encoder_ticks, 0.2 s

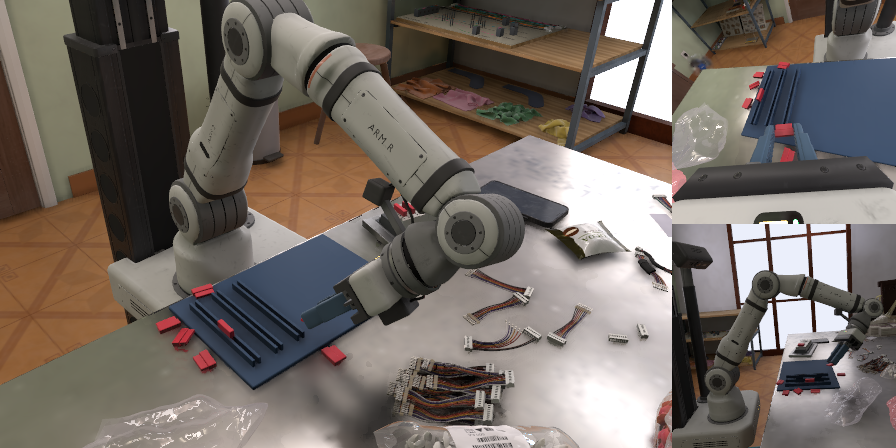R joints 6 27 87 -24 108 -13, 474 -132 803, -68 -31 -67, -22 95 -22, 27. Torso joints 158. Camera 871 -530 1271, -58 62 -52, 72 69 1
2120,2353,3040,1777,3277,1903,27,158

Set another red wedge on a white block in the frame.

2058,2308,3085,1782,3266,2149,1,158
